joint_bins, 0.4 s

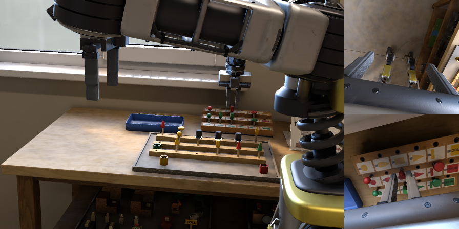R joints 64 100 -106 60 -67 53 -140, 169 -737 89, 1 -10 -99, -100 -7 0, 19. L joints 101 27 -86 104 -78 96 -102, 399 64 314, 0 0 -100, 0 -100 0, 110. Torso joints 460. Base. Camera 148 847 502, 14 -95 -28, -99 -16 4

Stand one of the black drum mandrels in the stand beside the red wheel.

130 155 141 196 86 127 164 60 128 128 128 128 128 128 128 255 127 128 128 128
